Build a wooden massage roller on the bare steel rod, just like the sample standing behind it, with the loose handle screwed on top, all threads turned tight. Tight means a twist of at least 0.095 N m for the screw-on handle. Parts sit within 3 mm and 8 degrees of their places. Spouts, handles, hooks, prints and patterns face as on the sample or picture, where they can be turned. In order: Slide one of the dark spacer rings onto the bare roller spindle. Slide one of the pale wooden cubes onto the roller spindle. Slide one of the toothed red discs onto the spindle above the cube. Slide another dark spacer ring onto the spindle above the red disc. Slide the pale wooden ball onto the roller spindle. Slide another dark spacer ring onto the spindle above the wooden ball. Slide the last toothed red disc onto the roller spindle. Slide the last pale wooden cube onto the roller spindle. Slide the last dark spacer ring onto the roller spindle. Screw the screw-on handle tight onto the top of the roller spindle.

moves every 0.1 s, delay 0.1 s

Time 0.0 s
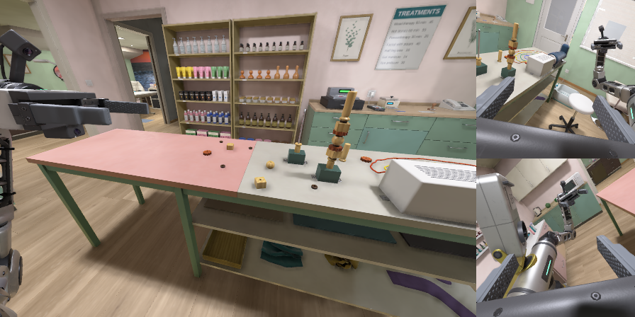C528 R564499272401507514516540590110e617561236 L456514317599508510511490401110e393576284 E523528

hold
L501500500
L503500500501501501500
L507500500501502503500
L512501499502503504500
L517502499503504505500
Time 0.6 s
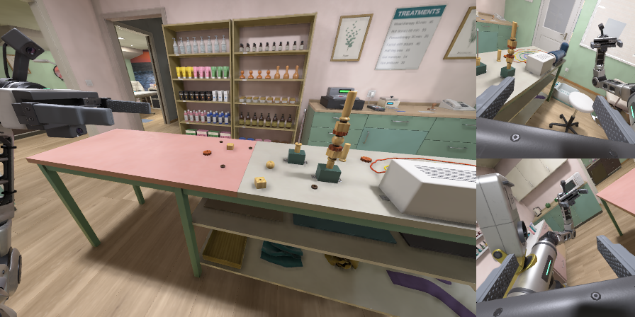C528 R564499272401507514516540590110e617561236 L458514317599510509510491401110e392574285 E523528

L521503499503505507500e496485509
L523505498503506509500e496481511
L525507498504506510500e494477509
L526511498504506511500e493474507
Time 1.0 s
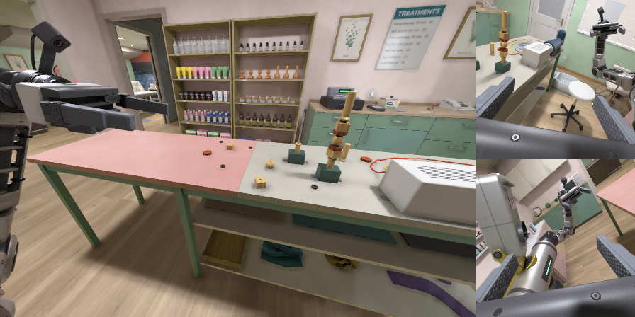C528 R564499272401507514516540590110e617561236 L466515316598520502503496400110e391568288 E523528

L525515498503506512500e493472506
L523518499503505512500e493471504
L519521500503504513500e492468501
L515524501503503513500e492467498
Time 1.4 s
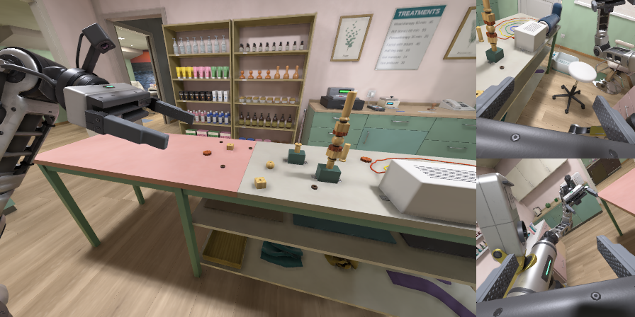C528 R564499272401507514516540590110e617561236 L477521316593537495494501400110e387556291 E523528

L510526503502501513500e492468495
L505528505501500513500e491470493
L500529506501499512500e493471489
L495528507501498511500e493472486
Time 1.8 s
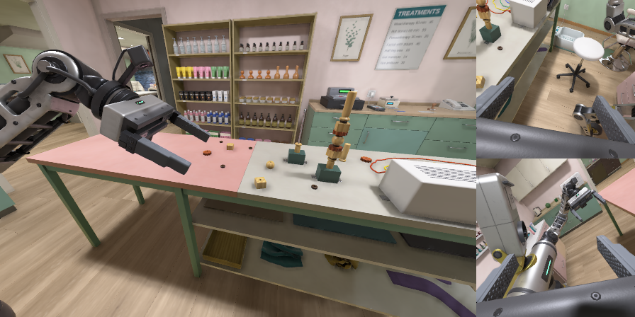C528 R564499272401507514516540590110e617561236 L482532317584555494491503400110e384542289 E523528

L490528507500496511500e492474485
L487526508499495509500e494477483
L484522508499495507500e494481482
L483521506499496507500
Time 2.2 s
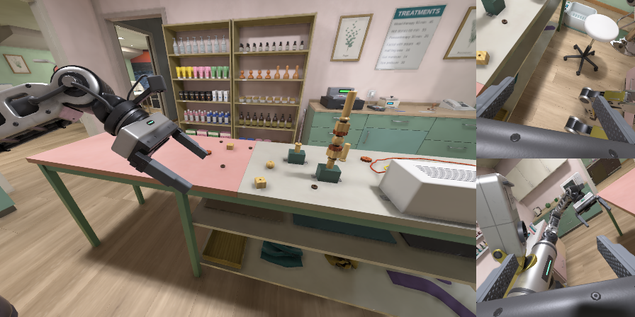C528 R564499272401507514516540590110e617561236 L478544320575567498496502400110e381531282 E523528

L484518505500495506500
L485516504499495505500e497488485
L487512503499496503500e498494489
L489509503499497502500
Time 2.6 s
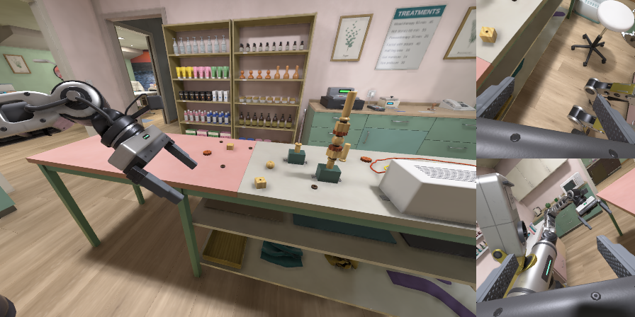C528 R564499272401507514516540590110e617561236 L471552322569573502503500400110e379524275 E523528

L493505502
L497503501500499501500
L499501500
hold
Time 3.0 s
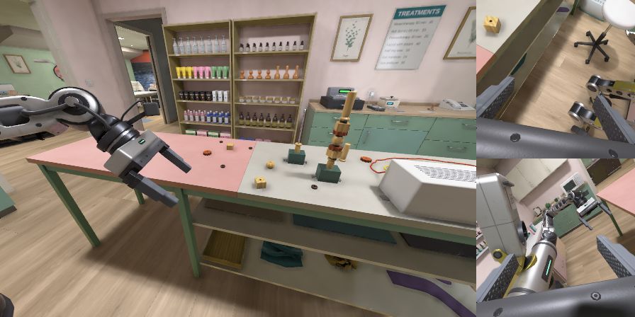C528 R564499272401507514516540590110e617561236 L468555323567574504506500400110e379522272 E523528

hold
hold
R501512515498505497495 L510505513500500500495
R502525531497510494489 L520510525500500500487
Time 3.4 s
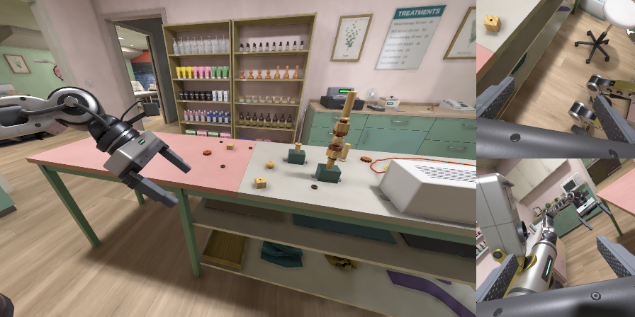C528 R564499273401507515516540590106e617561236 L468555324567574504506500400110e379522272 E523528

R502531540496512492500 L526514533500499500500
R502532539496513491494 L526513534500498500493e529564552
R503533540496514491500 L528513535500497500500
R504535543495515490494 L532514537501498500492
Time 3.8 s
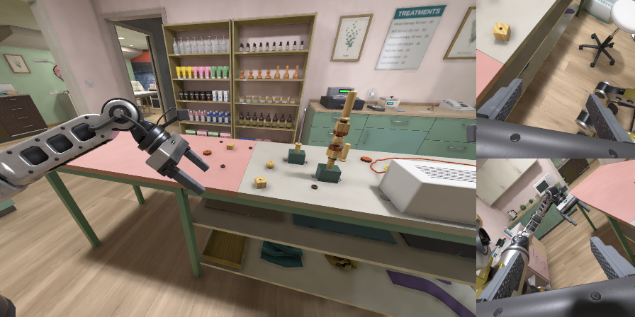C528 R565513289407520532537542582093e617563234 L479560337567574505508499400090e387545293 E523528

R504536544495516490500 L533516539
R504536544495516489495 L533516540500498500493
R505536543495516489500 L533516540
R505535542496517490494 L532516540501498500493
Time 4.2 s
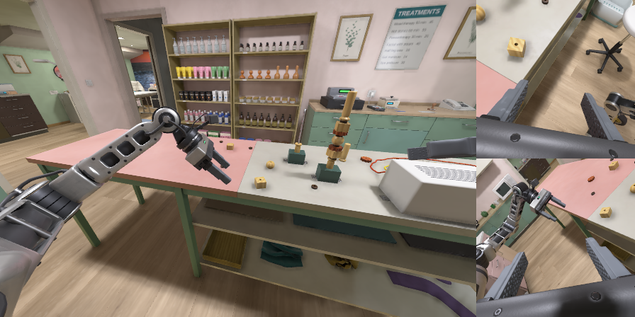C528 R567528308421537549561540568082e617563234 L493567354567574506510499401075e404558309 E523528

R505534542496517490500 L532516540501498500500
R505534542495516490494 L532516540501498500493
R505534542495516490500 L532518539501498500500
R505534541495517490494e490501519 L531521538501498499500
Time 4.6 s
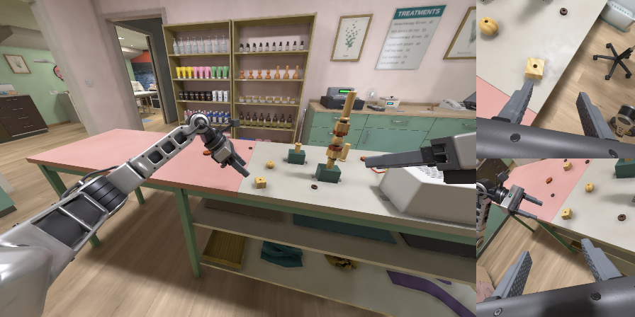C528 R569544326441552562581534548070e615562238 L507574371566575508512499401061e422561318 E523528

R505533541495517489500 L526525529
R505534542495516490494 L519529516
R506534542496516490500 L510523507501499500500
R506534542496516490494 L504511502
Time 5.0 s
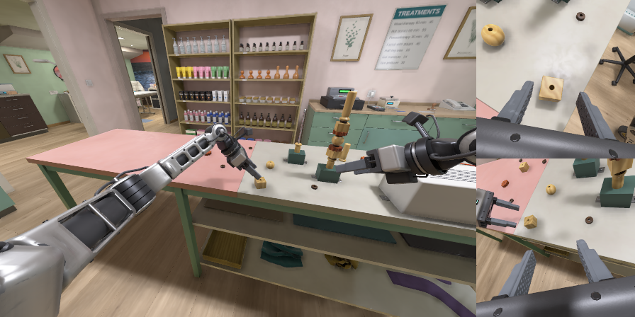C528 R571559344466564569594523525058e610562247 L518585381566574509513500401061e437562322 E523528

R505534542495517489500
R505535542495517490495
R505536542496516490500
R506538541496514491500
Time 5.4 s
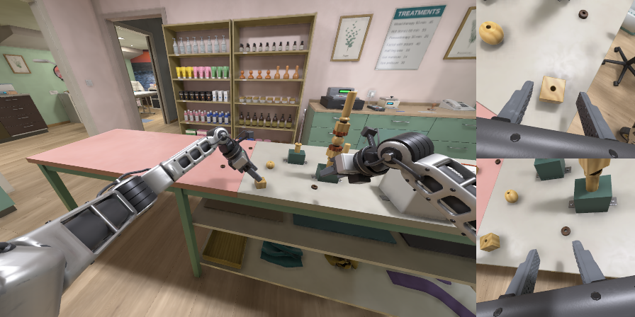C528 R574574362493572569600509501047e601561259 L518587381566574510514500401061e438563322 E523528

R504537534497511493500
R503536524
R501525514500502499500
R500512505
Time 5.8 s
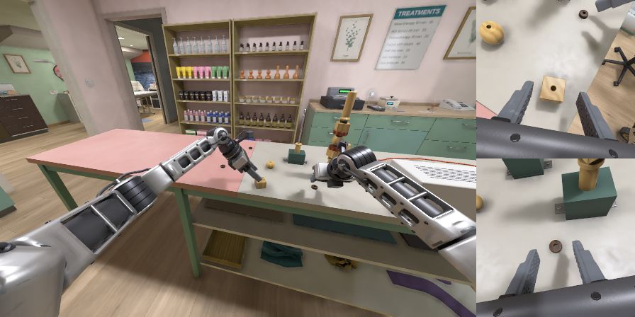C528 R576590375508575566599500488047e589561269 L518587381566574510514500401061e438563322 E523528

hold
R500500500
hold
hold
hold
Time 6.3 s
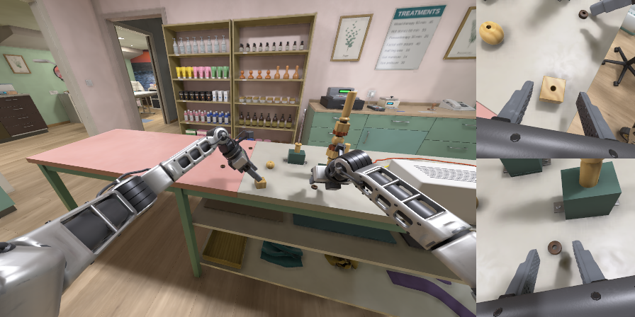C528 R576591375508574566599500488047e587562270 L518587381566574510514500401061e437563322 E523528

R499509508 L505509501500499500500
R498518516 L510519503500498500500
R498519514500501500500 L511523503
R499513508 L510519502500499500500
R500510504 L507515501
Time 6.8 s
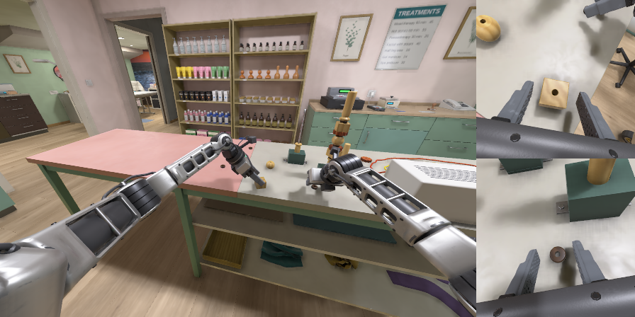C528 R575597380508575566599500488047e582561273 L521593382566574511516500401061e440565321 E523528

R500509503 L504513501500499500500
R501506501 L501508500
L501503500
hold
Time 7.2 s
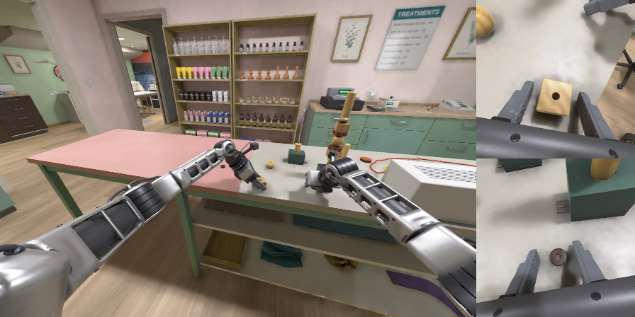C527 R575599382508574567599500487047e580562274 L523598383566574511517500401061e442567321 E523528

R501506501500500500460 L500500501500500500460
R501506501500500500460 L500500501500500500460
R501506501499500500460 L500500501500500500460
R501506500499500500478 L501501501500500500490
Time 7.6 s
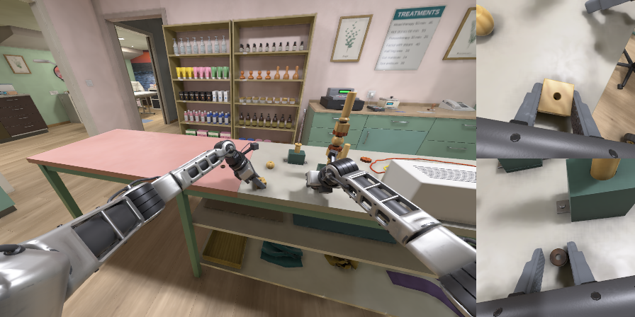C527 R575599382508574567599500488022e580562274 L523598383566574511517500401037e442567321 E523528

L501501501500500500490
L500500501500500500490
hold
hold
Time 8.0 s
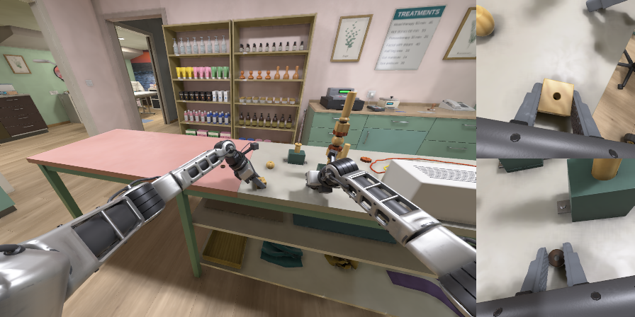C527 R575599382508574567599500488022e580562274 L523598383566574512517500401037e442567321 E523528

L501501500
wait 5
L500501501
hold
hold
R502489499 L500484500
R501472495499500500500 L498466496500499500500
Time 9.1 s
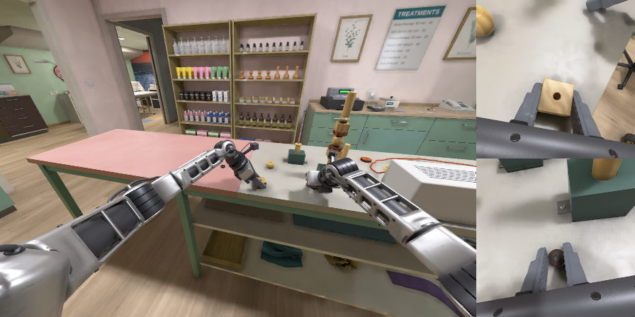C528 R575599381508574567599500488022e580562273 L523598383566574511517500401037e442567321 E523528

R499462481500498500500 L493458483500496500500
R498466464500496500500 L487463469500494500500
R498473454500495500500 L484469460500492500500
R497477451499494500500 L482472457500491500500
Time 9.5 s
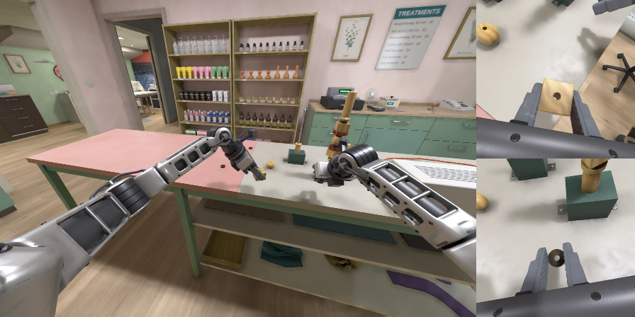C528 R574585371506574567600500491022e590561269 L520581374565574516524501403037e434564321 E523528

R497479450499494500500e529507471 L481474456499491500500e469498490
R497480450499494501500 L482474456499491500500
R497480450499494501500 L482474456499491500500
R497479450499494500500 L482473456499491500500
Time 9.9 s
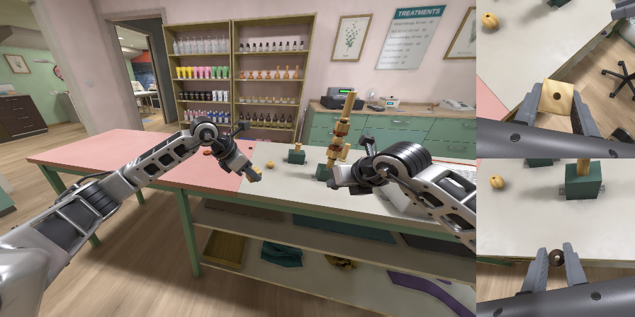C528 R573575350500574567600500500022e603563256 L512570355562574526537501407037e420562317 E523528

R497479449500494500500 L482473456499491500500
R497479449500494500500 L482474457500492500500
R497479449499494500500 L484477462500493500500
R496479450499494500500 L487482470499494500500
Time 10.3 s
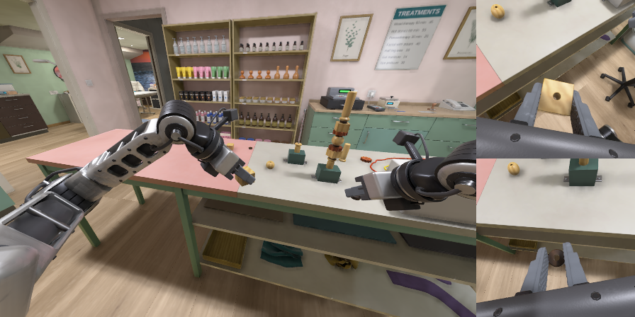C528 R572566328494574567600500509022e613562244 L504558336559574533549501413037e412557314 E523528

R497480450499494500500 L493490483499496500500
R497480451499494500500 L497497494
R497482457499494500500
R497486465499495500500
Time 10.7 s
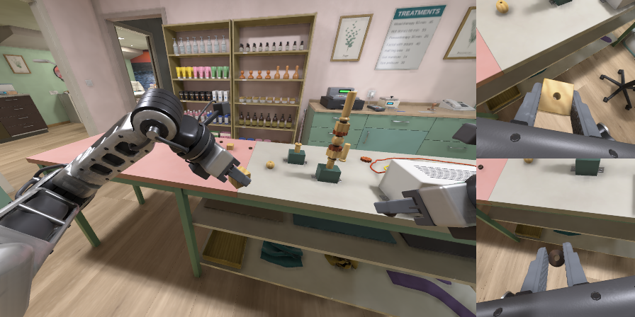C528 R571557307489574566599499517022e619557231 L501555330557574536553500415037e410554314 E523528

R499493480
R500498493
hold
hold
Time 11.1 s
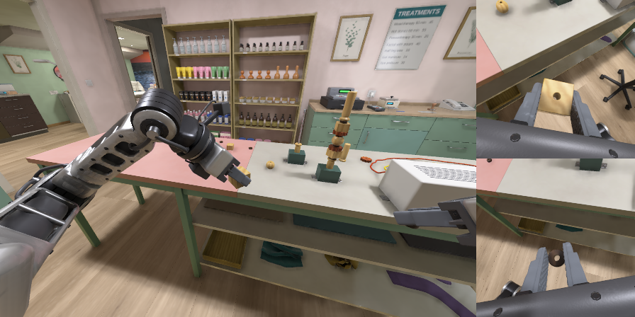C528 R570554300487575565598500520022e622555225 L501555330557574535553500415037e410554314 E523528

hold
hold
L501499500
L501498499
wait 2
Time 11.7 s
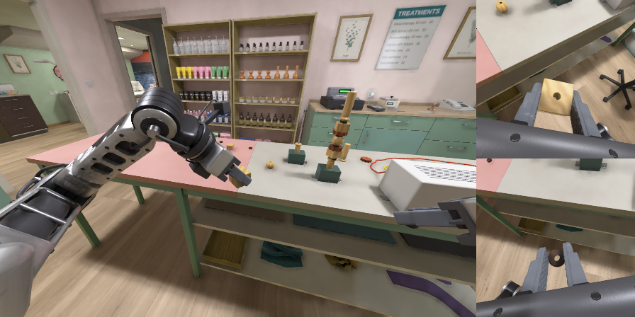C528 R570554300487575565598500520022e622555225 L501554330557574535553500415037e410554314 E523528

hold
R500498500 L500498500
R500493500e500494499 L499494500e500493500
R500487500e500486498 L500487500e499486500
R499481500e500480498 L500480500e499480500
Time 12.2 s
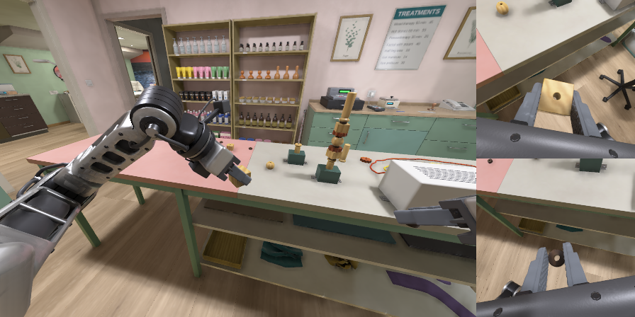C528 R570554300487575565598500520022e622555225 L501554330557574535553500415037e411555315 E523528

R500476500e500477500 L500476500e501477501
R500471500e500475503 L500472500e502474502
R500472500e500476502 L500473500e502475502
R500477500e500478500 L500477500e500477500
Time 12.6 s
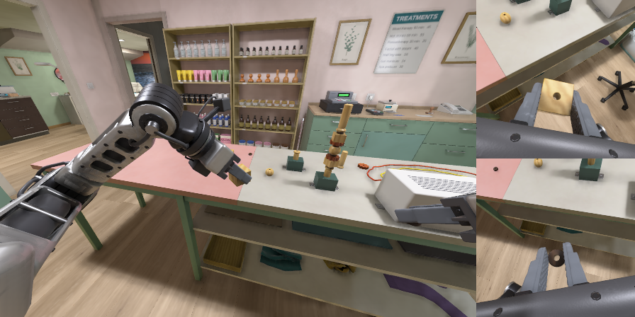C528 R570552300487574565598500520022e622555226 L501552330557574536553500415037e411554315 E523528

R500479500e500478499 L500478500e500478500
R500478500e500478499 L500478500e500477500
R500477500e500477499 L500478500e500477500
R500477500e500478499 L499478500e499477500
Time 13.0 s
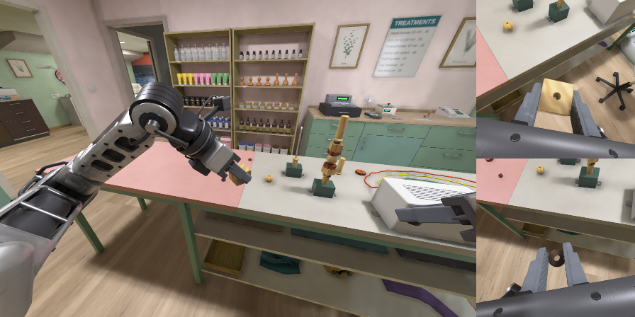C528 R570553300487575565598500520022e622555226 L501553330557574535553500415037e411554315 E523528

R500478500e500478499 L499478500e500478500
R500479500e500479498 L500479500e500478500
R500483500e500480496 L500483500e498480499
R500490500e500487496 L500489500e498486498
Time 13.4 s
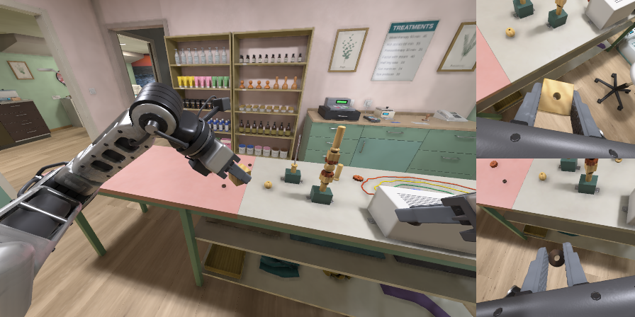C528 R570553300487574565598500520022e622555226 L501553330557574535553500415037e411554315 E523528

R499496500 Le499494499
hold
hold
hold
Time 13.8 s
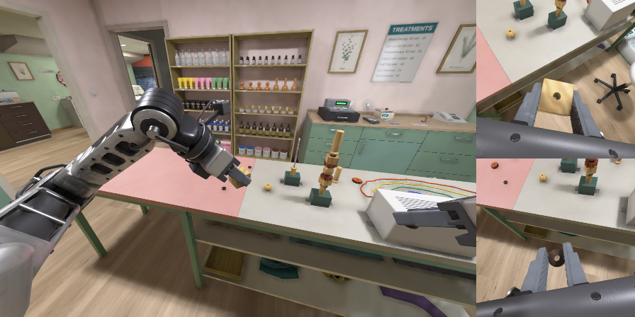C528 R570554300487575565598500520022e622555225 L501554330557574535553500415037e410554314 E523528

hold
hold
B501500504
B502500511
L500500500 B504500518
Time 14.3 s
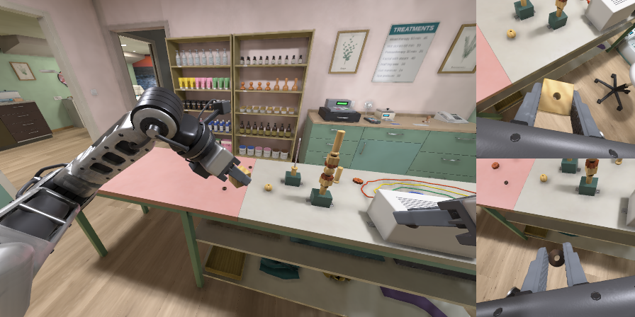C528 R570554300487575565598500520022e622555225 L501554330557574536553500415037e411554315 E523528

R500500500 B505500525
B507500532
L499500500 B508500538
R499500501 B509501543
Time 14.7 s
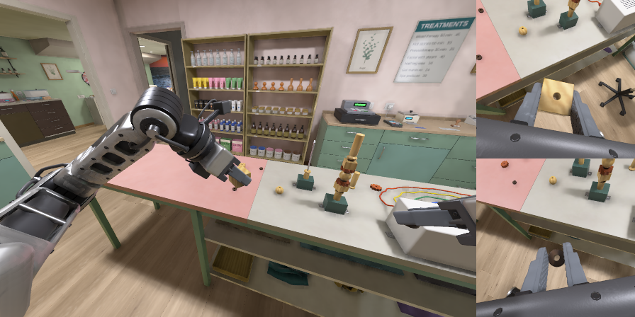C528 R570554300487575565598500520022e622555223 L501554330557574536553500415037e412554315 E523528

B510501549
B512501555
B513500561
B514500565
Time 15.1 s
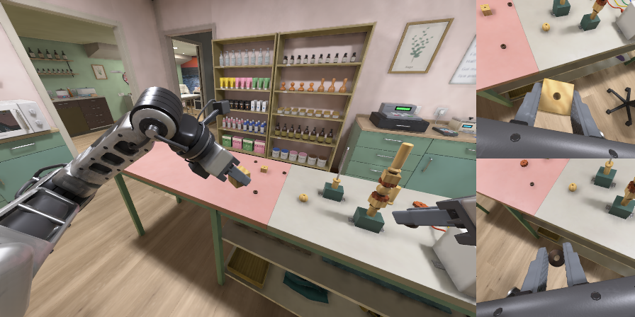C528 R570554300487575565598500520022e622555222 L501554330557574536553500415037e412554316 E523528

L499500500 B514501569
B515501573
B516501576
B517501579
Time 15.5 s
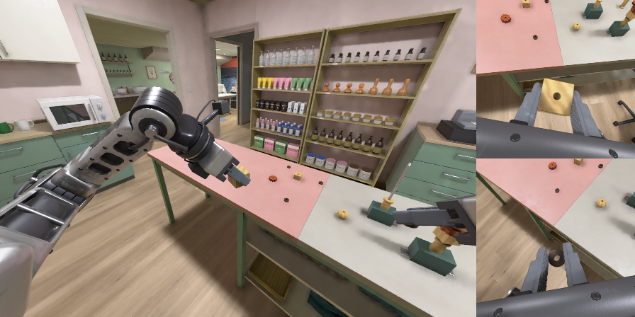C528 R570554300487575565598500520022e622555221 L501554330557574536553500415037e412554316 E523528

R500500501 B517502581
R499500501501499500500 B517502583
B518501585
R500500499500500500500 B518501586
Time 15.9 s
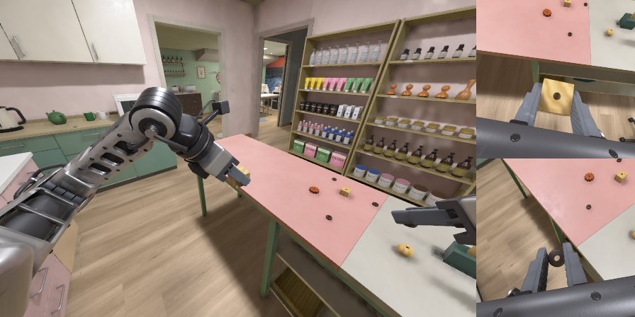C528 R570554301486574566598500521022e621555221 L501554330557574535553500415037e413554316 E523528

B518501585
B518502584
B518502584
B517501582
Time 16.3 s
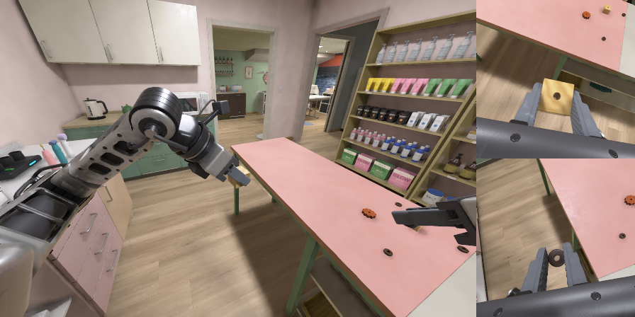C528 R570554301486574565598500521022e621555221 L501554330557574535553500415037e412554316 E523528

B516501580
B516501577
B516501574
B515501570
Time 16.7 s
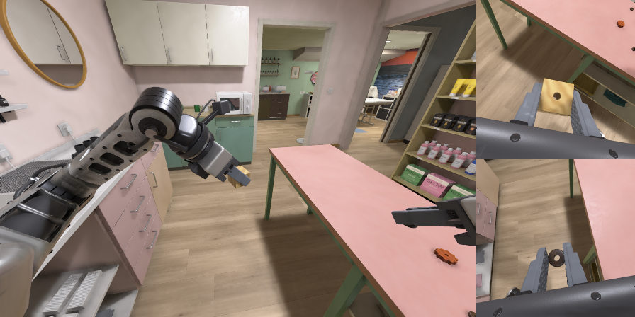C528 R570554301486574565598500521022e622555222 L501554330557574535553500415037e412554316 E523528

B514501566
B513501562
B512501557
B510500551
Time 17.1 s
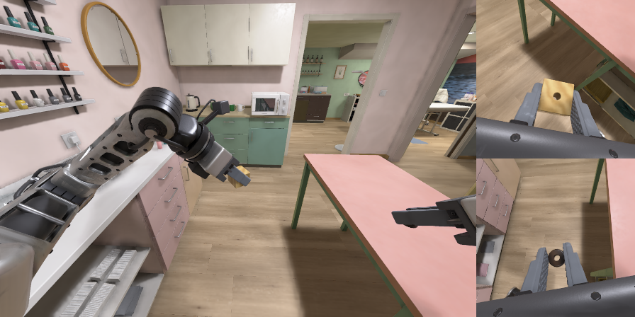C528 R570554301486574565598500521022e622555222 L501554330557574535553500415037e412554315 E523528

B509500545
R501499499 B508500540
L501500500 B507500534
B506500527
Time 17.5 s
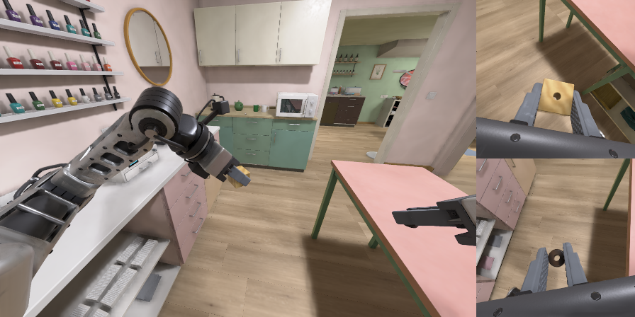C528 R570554300486574565598500521022e622555224 L501554330557574535553500415037e411554315 E523528

B505500520
R500500499 B503500513
R501500499 L501500500
B501500501
